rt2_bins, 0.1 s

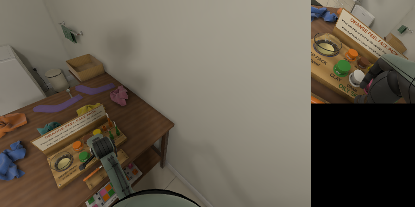R 467 315 92, 4 5 -100, 75 66 6, 9, tips 20 36 149, 21 76 150, 8 52 90, -13 48 80. Base. Head 0 44. Camera 112 0 814, 72 0 -70, 0 -100 0

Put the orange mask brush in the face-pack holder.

0 118 127 126 138 138 127 236 128 128 128 128 128 128 128 128 128 128 128 128 128 128 128 128 128
